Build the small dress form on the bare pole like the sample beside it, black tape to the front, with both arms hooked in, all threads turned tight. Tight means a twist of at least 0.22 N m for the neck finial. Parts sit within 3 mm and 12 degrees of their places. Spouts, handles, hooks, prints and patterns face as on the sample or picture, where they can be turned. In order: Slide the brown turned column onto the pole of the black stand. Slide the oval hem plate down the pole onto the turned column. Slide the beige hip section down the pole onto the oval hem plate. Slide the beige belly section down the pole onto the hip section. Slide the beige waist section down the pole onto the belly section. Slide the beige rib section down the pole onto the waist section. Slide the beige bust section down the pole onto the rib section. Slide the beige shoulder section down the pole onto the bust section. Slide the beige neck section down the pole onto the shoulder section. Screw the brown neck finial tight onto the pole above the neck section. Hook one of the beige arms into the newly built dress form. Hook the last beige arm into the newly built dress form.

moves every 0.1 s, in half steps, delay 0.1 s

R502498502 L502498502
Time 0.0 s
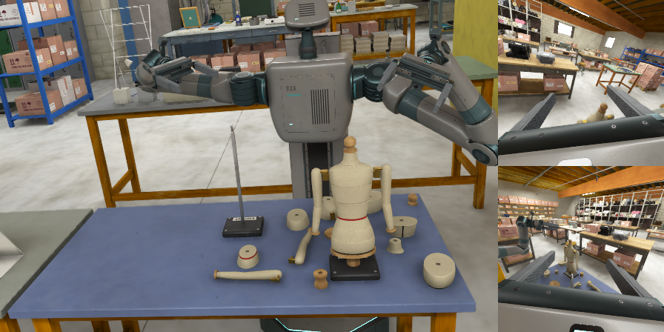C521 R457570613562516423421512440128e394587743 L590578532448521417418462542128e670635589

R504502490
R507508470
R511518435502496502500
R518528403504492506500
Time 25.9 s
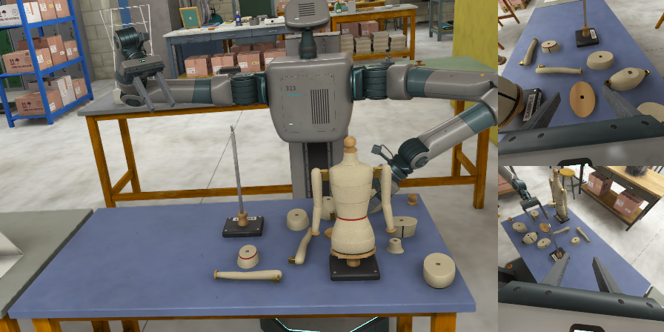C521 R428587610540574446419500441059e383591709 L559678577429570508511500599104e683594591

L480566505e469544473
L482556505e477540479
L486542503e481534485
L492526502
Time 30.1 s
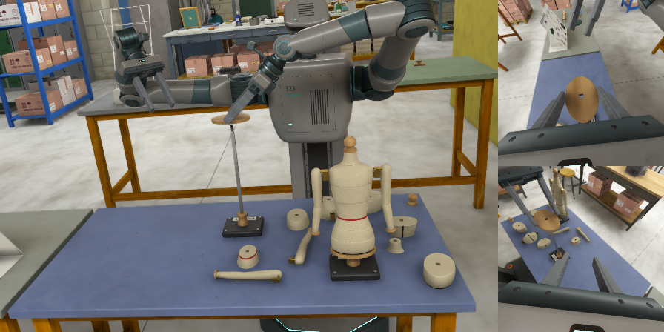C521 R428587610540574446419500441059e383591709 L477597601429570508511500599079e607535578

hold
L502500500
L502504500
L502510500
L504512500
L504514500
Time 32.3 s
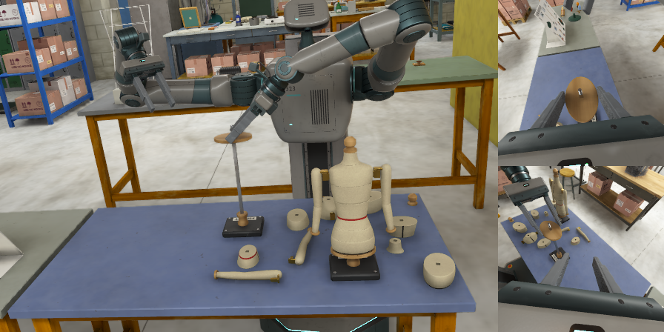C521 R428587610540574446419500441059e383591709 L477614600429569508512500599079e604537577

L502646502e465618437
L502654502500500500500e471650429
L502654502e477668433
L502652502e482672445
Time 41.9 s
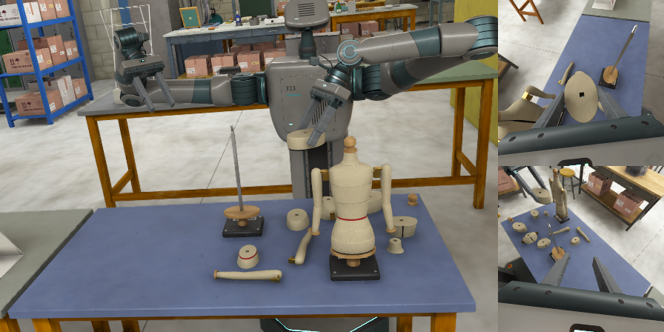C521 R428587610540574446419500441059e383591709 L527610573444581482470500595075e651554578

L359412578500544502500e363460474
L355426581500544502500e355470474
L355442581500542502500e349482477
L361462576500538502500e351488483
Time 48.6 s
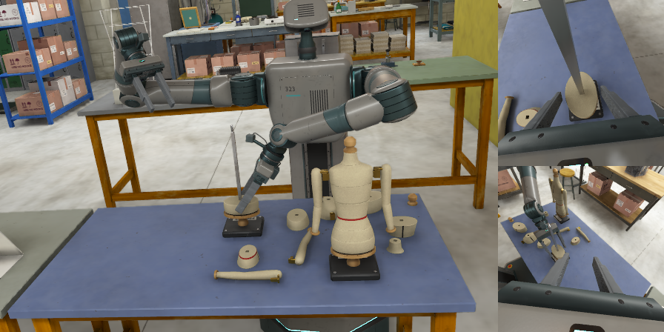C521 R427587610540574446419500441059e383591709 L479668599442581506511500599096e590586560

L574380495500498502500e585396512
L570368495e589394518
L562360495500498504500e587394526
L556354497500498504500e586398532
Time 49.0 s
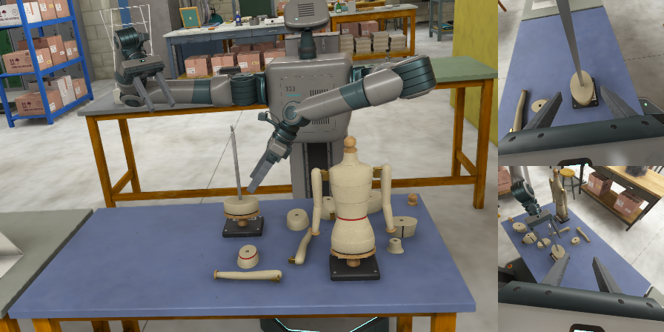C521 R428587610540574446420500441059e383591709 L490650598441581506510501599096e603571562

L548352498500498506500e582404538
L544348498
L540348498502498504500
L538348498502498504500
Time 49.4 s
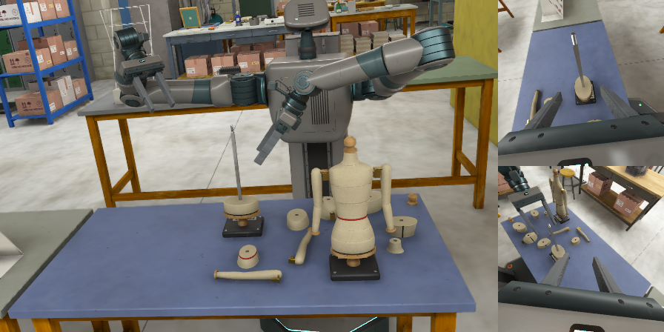C521 R428587610540574446419500441059e383591709 L497626597439579505509501600096e616556567

L536352498502498506500e564446539
L532358499500498506500e556454536
L528374501500498504500e545462530
L524394501e533470525
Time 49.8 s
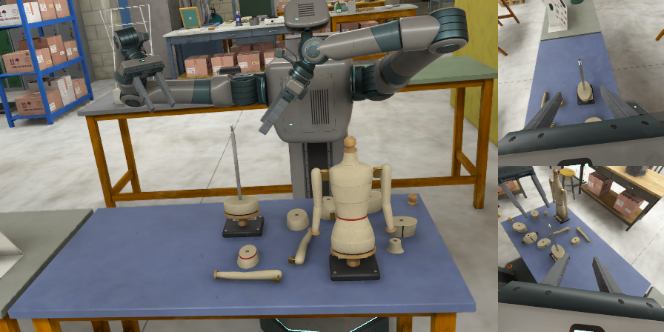C521 R428587610540574446420500441059e383591709 L503603596437577504507500600096e627546574

L520420501e523482517
L514444501e515488511
L510466502500500502500
hold
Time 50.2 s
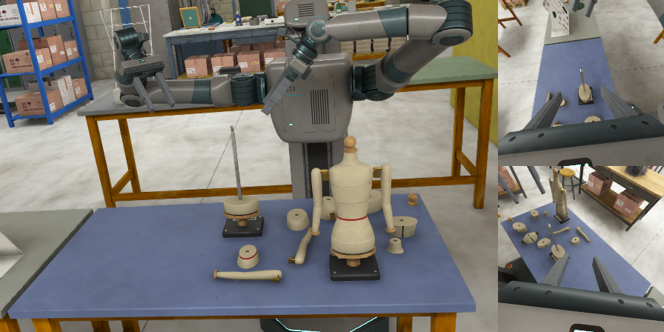C521 R428587610540574446419500441059e383591709 L505591596436577504507500600096e632542577

hold
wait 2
R502496502 L502498502
R502488502e500488500 L502490502e498492498
R502474502e500472500 L502474502e498476498
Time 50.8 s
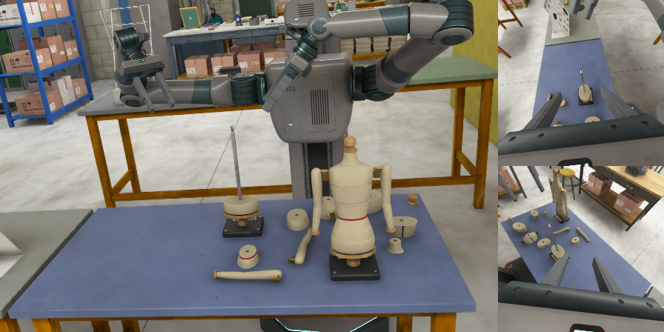C521 R428587610540574446419500441059e383591709 L506590596436576504507500600096e632542578

R504454502e500456498 L502454502e498460498
R504438502e500446492 L504438502e498448498
R504430502e500440490 L504432502e498442498
R502430502e500438492 L504430502e498440498
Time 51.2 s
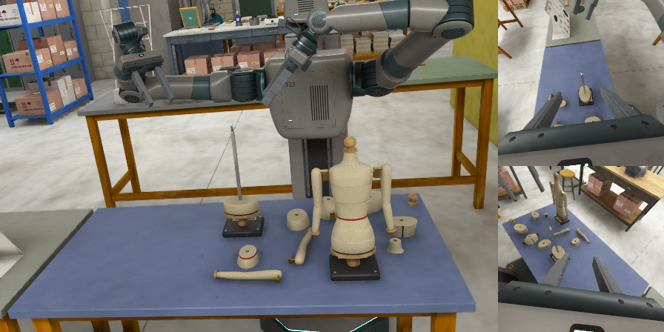C521 R428581610540574446419500441059e383586709 L506584596436576504507500600096e632537578

R502434502e500438496 L502434502e496440498
R502436502e500440496 L502436502e496440498
R504442502e500440500 L502442502e498442498
R504454502e500444508 L502454502e498448496
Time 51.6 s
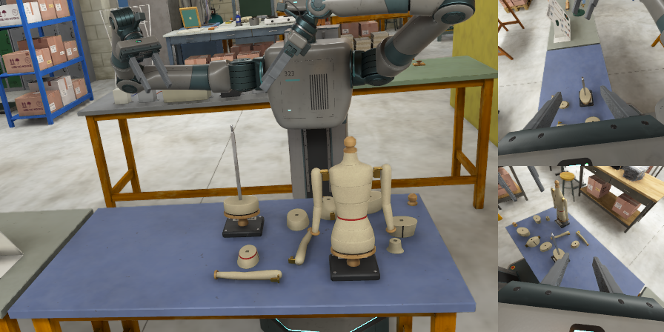C521 R427571610540574446419500441059e383576708 L506574596436577504507500600096e632527578

R504470502 L504472502
hold
hold
hold
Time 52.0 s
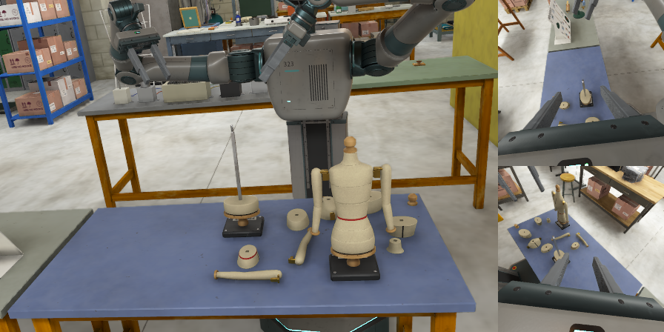C521 R428565610540574446420500441059e383569709 L506568596436577504507500600096e632520577

hold
hold
hold
B498496505
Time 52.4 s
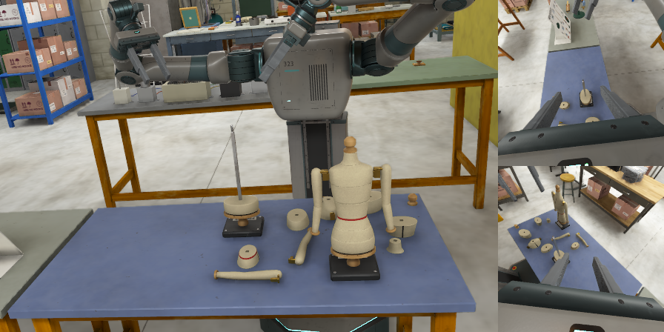C521 R428565610540574446419500441059e383569709 L506568596436576504507500600096e633520577

B495488514
B492479525
B489471535
B485463544
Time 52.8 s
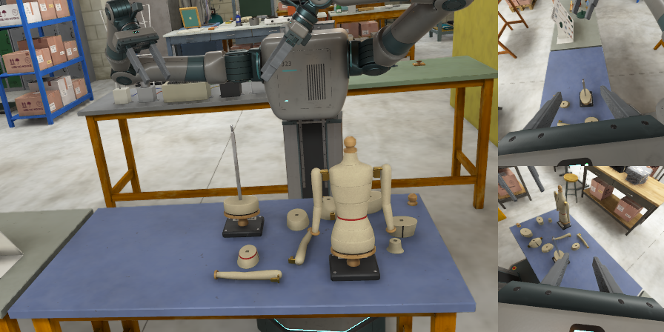C521 R428565607542574448423500437059e379569706 L506568597435576501502500600096e633520583

B483456553
B481450561
B480444567
B478439572
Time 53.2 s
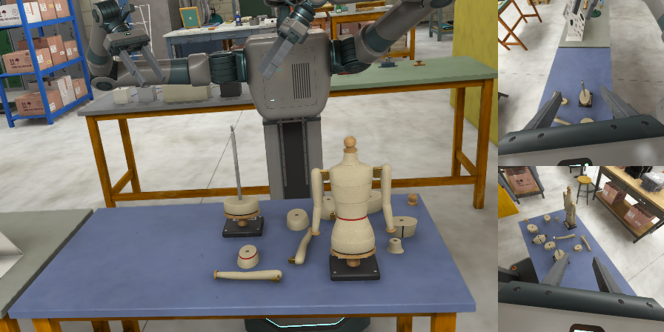C521 R426565600550574456434500425059e364569690 L505568603436576490485500599096e633520607

B478436577
B477434580
B477433581
R502498501 B477432581
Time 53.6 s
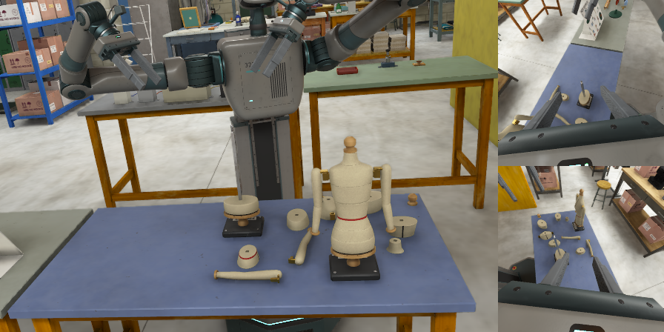C521 R426565588559574468453500412059e346569663 L503568610440576476463500593096e627520642

B477433580
B477436577
B478440573
B480444568
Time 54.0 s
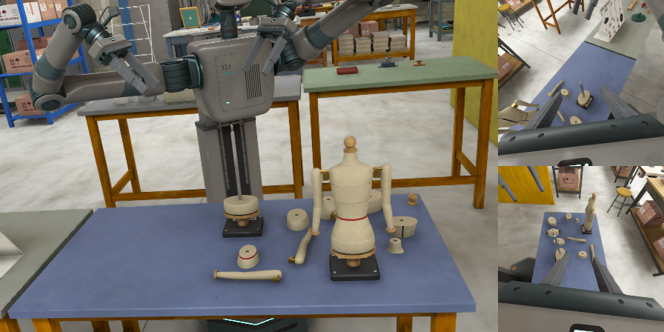C521 R429565577565574483474500403059e334569631 L499568615447577463443500582096e612520676

B482449561
B484456553
B486463545
B488471536
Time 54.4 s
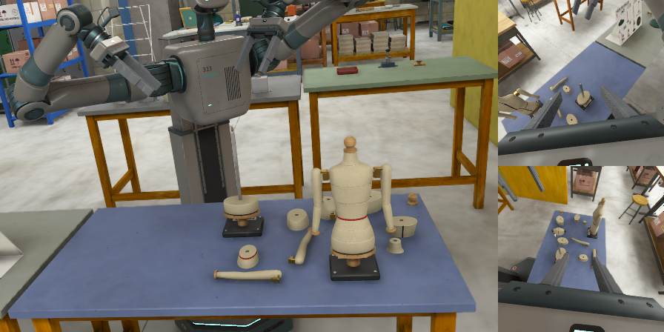C521 R433565569567574494491500400059e330569604 L495568619454577454429500571096e595520700

B491479526
B495488515
hold
hold
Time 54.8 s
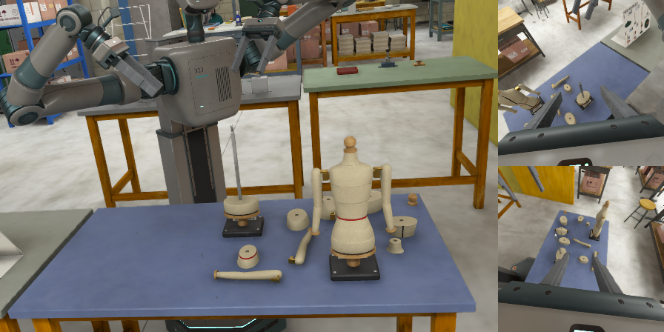C521 R435565567567574499498500400059e330569592 L494568620458576451425500566096e586520710

hold
hold
hold
hold
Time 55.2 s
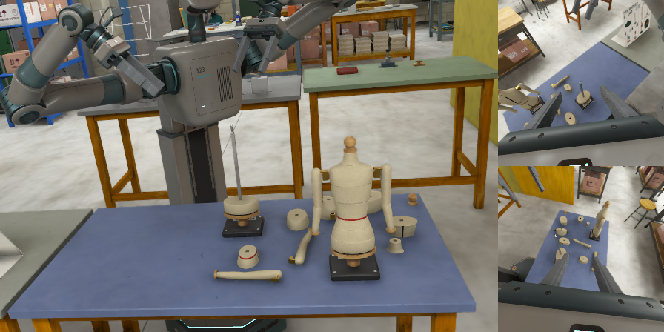C521 R436565567567574499498500400059e330569592 L494568620457576452425500566096e586520710

hold
hold
L508520501
L514544498500498500500
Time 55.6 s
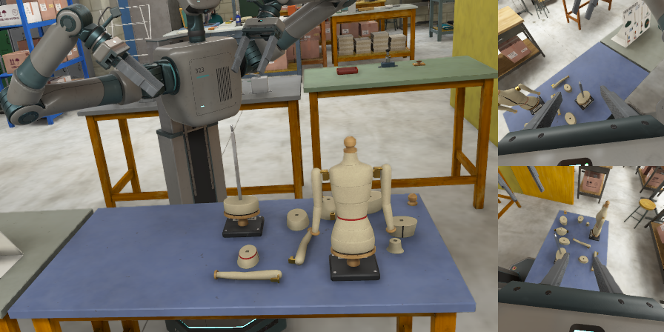C521 R436565567567574499498500400059e330569592 L494568620458576452425500566096e586520710

L523580493500492500500
L532608489502486499500
L539628488502480499500e514534486
L542638485502476499500e512536480
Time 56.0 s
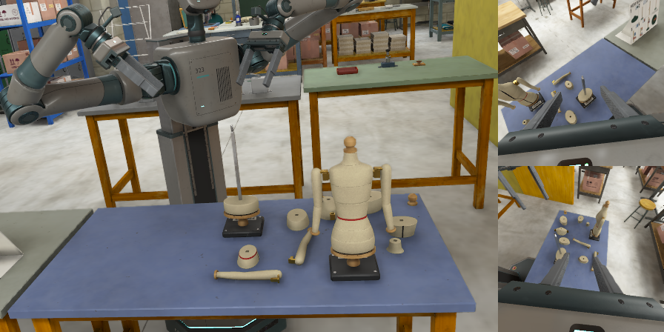C521 R435565567567574499498500400059e330569592 L498581618460577450422500563096e588524709

L544642487502474499500e512544474
L544644487503474497500e514558464
L545644485503474497500e516574460
L545644485503474497500e519590458
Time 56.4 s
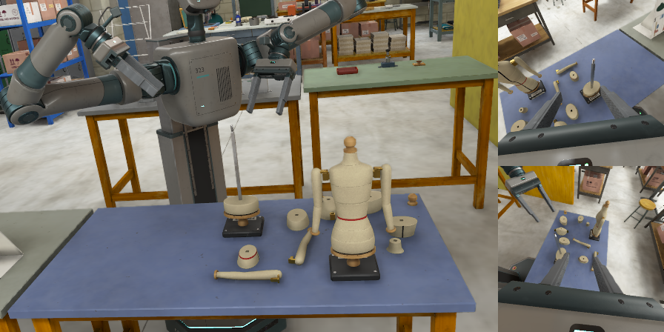C521 R435565567567574499498500400059e330569592 L505603616468578446414500551096e590531705

L545644485502472499500e519604458
L545642485502472499500e519614460
L545642485502472499500e517620465
L545644485503474497500e513626468
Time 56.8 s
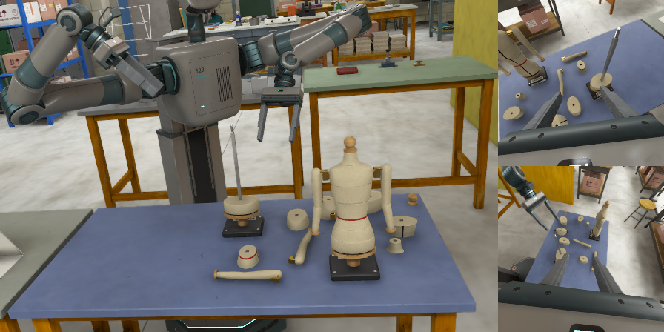C521 R436565567567574499498500400059e330569592 L512626613476579443408500538096e594546699

L544644484503474497500e508628472
L542644485503474497500e503628476
Re500500500 L541638484502474499500e500624482
L537632485502476499500e496616485
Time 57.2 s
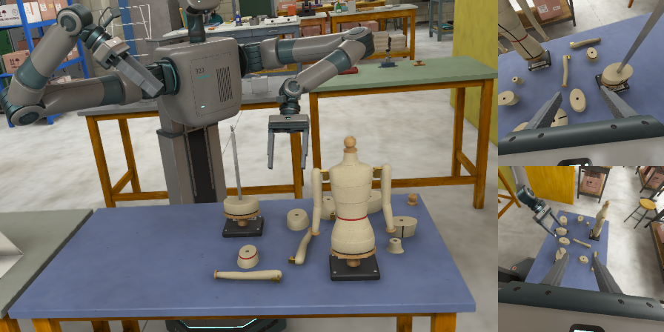C521 R436565567567574499498500400059e330569592 L519649610485580442403500525096e595565694

L530618486502480499500e493602488
L521598488500486500500e491586492
L511574488500492500500e492564494
L506552492e491542492
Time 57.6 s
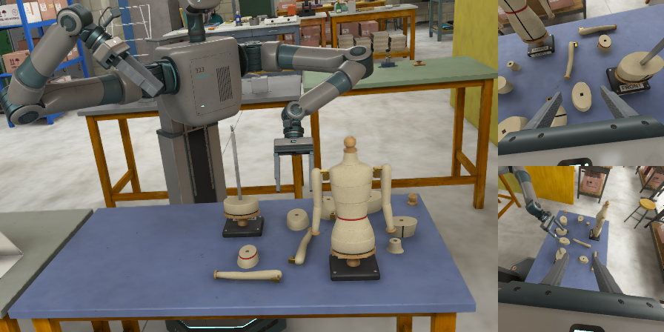C521 R436565567567574499498500400059e330569592 L523668607491581442401500515096e594582692

L502530496
hold
hold
hold
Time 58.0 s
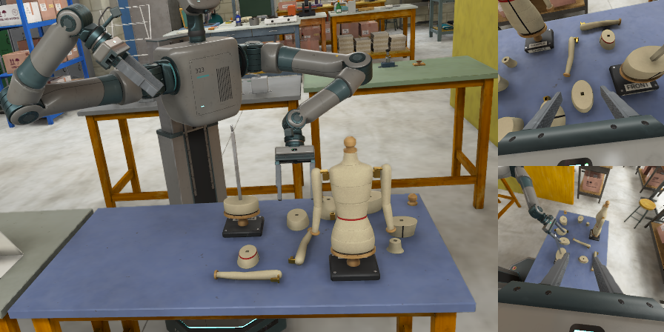C521 R435565567567574499498500400059e330569592 L524673606492581442401500514096e593588692

hold
L500512497
L501530492
L498548486
R500498503 L499560483e484546487
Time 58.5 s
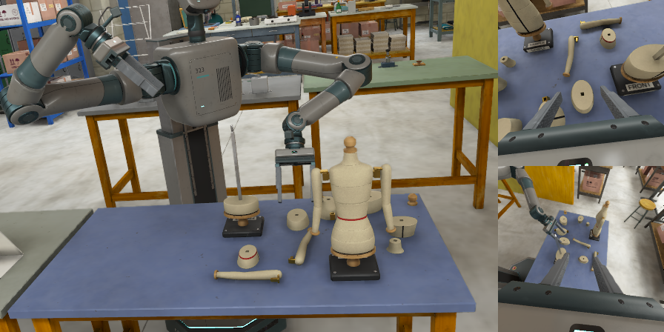C521 R435565567567574499498500400059e330569592 L524676605492581442401500514096e593589691

L499564483e483546486
L499560483e481546487
L498550488e484540490
L498538491e488530492
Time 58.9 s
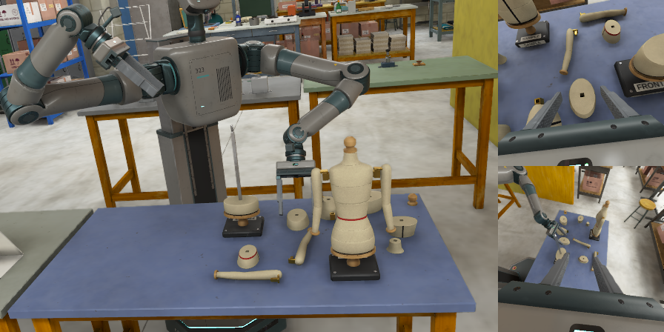C521 R435565567567574499498500400059e330569592 L523686602492581442401500514096e591596689

L499522496e492516494
Le495512497
hold
L501500502500498500465
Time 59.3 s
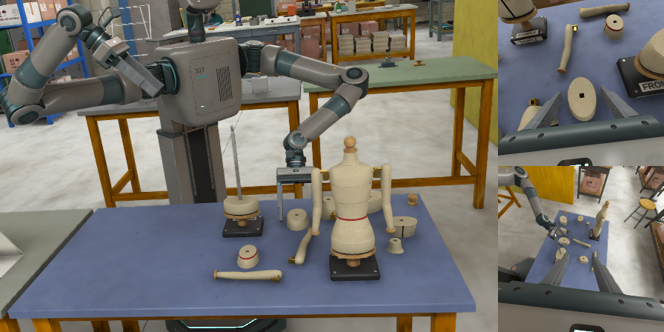C521 R435565567567574499498500400059e330569592 L523690601492581442401500514096e589600689

hold
hold
hold
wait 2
L500476503e503478495
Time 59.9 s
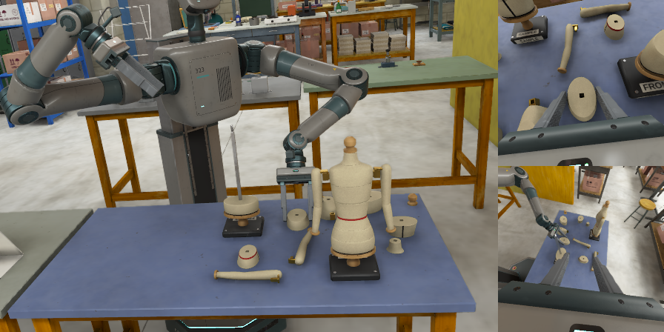C521 R435565567567574499498500400059e330569592 L523690601492581442401500513072e589601689

L500450503e508458494
L496408501498504501500e512426493
L493378501500510500500e516398494
L486350502500530500500e518360500
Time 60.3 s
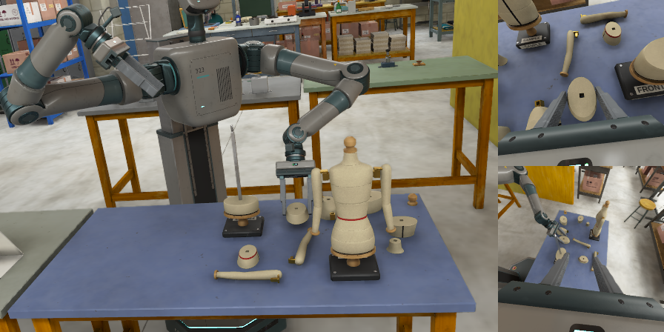C521 R435565567567574499498500400059e330569592 L523681601492581442401500514072e590596688

L477340504500548500500e513324503
L473346505500560500500e501306504
L470358504500562500500e484304500
L471370506500560500500e472316500
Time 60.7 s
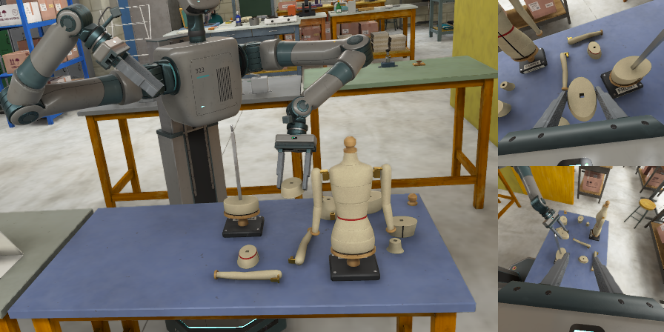C521 R435565567567574499498500400059e330569592 L520658601478581446407500537072e593572689

L473380502500556500500e473356505
L474388501498552501500e489420515
L474394501498548501500e509486524
L471386503498554501500e522534523
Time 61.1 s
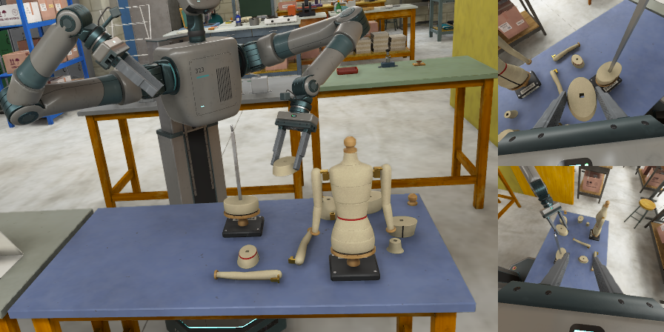C521 R435565567567574499498500400059e330569592 L516640601464581455422500563072e589548690

L465370508500564503500e518546509
L455350512500576503500
L442340512500582503500
L425344511500584503500
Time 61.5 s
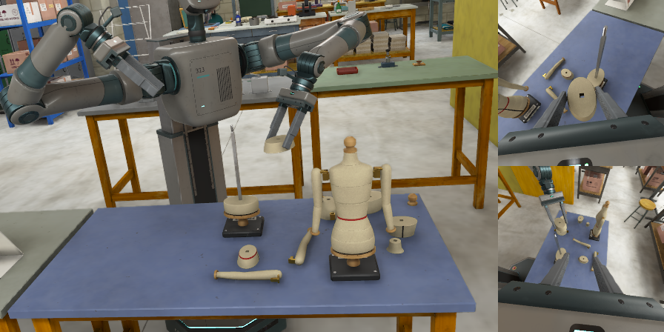C521 R436565567567574499498500400059e330569592 L511620601451581469448500585072e592552692

L409358506500582503500
L395386502500578503500
L384420498498570501500
L385456497498556501500e408492400
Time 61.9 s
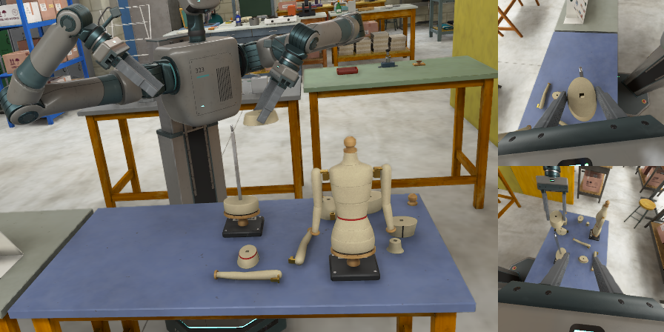C521 R435565567567574499498500400059e330569593 L497599601442581494489500599072e583550680

L394482495498538501500
L415498495
L438504497
L460504499
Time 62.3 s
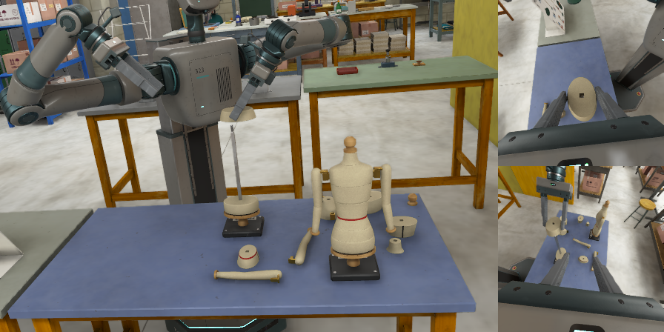C521 R435565566567574499498500400059e330569592 L480596600441581506510500599072e571549666

L480502501500502500500
L490500501
L497500503500500500500
hold
